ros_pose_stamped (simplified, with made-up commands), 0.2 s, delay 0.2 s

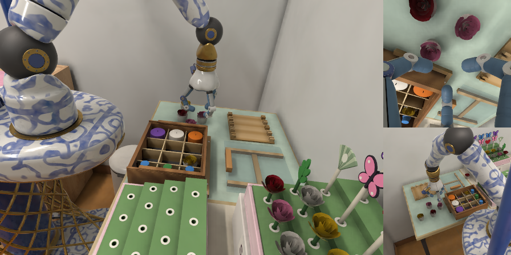R 443 207 876, 2 -1 -100, 100 -4 2, 46, tips 0 -31 132, 27 15 133, -27 15 133. Base. Camera 441 -452 1247, -3 83 -55, 99 9 8
pose: {position: {x: 0.4431, y: 0.2069, z: 0.8762}, orientation: {x: 0.721, y: 0.693, z: 0.005, w: 0.010}}
gripper: {position: 0.0455}
thumb: {thumb_x: 0.0000, thumb_y: -0.0305, thumb_z: 0.1321}
index: {index_x: 0.0270, index_y: 0.0153, index_z: 0.1327}
middle: {middle_x: -0.0266, middle_y: 0.0153, middle_z: 0.1326}
base: {forward: 0.0000, left: 0.0000, turn_left: 0.000}

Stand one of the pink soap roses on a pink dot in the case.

pose: {position: {x: 0.4468, y: 0.2686, z: 0.8655}, orientation: {x: 0.725, y: 0.688, z: 0.001, w: 0.000}}
gripper: {position: 0.0457}
thumb: {thumb_x: 0.0000, thumb_y: -0.0306, thumb_z: 0.1322}
index: {index_x: 0.0272, index_y: 0.0152, index_z: 0.1326}
middle: {middle_x: -0.0267, middle_y: 0.0154, middle_z: 0.1325}
base: {forward: 0.0000, left: -0.0001, turn_left: 0.000}
